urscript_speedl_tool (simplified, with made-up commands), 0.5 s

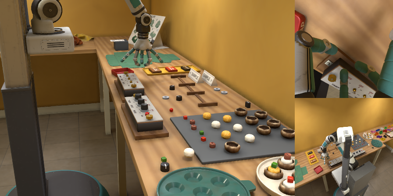R -33 434 1833, -4 100 0, 4 0 -100, 46, tips 0 -32 134, 112 -37 129, 18 24 133, -18 25 133, -112 -37 129. Base. Camera 528, 0 32 95, 100 1 0

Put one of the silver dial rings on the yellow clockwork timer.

speedl(in_tool([0.057, -0.035, 0.019, 0.01, 0.01, -0.57]), a=5)
rq_move(188)
set_thumb([0.000, 0.002, 0.000])
set_index([0.000, 0.000, 0.000])
set_middle([-0.003, -0.003, -0.002])
set_ring([0.002, -0.004, -0.001])
set_little([0.000, 0.000, 0.000])
set_base([0.000, 0.000, 0.000])
